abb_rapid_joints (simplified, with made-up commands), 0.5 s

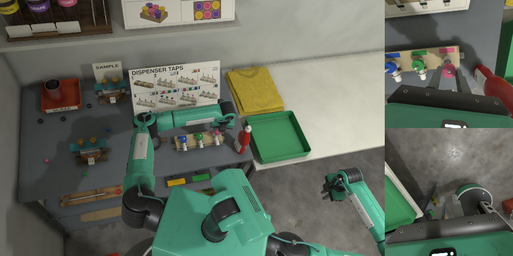R joints 68 85 -75 116 -94 85 -77, 452 -479 167, -1 0 -100, -95 -30 0, 17. L joints 72 20 -79 83 -112 92 75, 651 58 112, 7 3 -100, 25 -97 -2, 33. Torso joints 727. Base. Camera -205 86 1453, 53 6 -85, 28 -96 10
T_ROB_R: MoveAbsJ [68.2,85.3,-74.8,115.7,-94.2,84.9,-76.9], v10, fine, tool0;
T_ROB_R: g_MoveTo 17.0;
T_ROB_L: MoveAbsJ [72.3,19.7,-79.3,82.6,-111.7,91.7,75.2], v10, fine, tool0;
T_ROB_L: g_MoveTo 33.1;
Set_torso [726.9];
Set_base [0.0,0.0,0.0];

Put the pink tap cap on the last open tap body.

T_ROB_L: MoveAbsJ [72.2,19.8,-79.5,82.5,-111.8,91.9,75.4], v10, fine, tool0;
T_ROB_L: g_MoveTo 28.2;
Set_base [-0.1,-0.1,0.0];
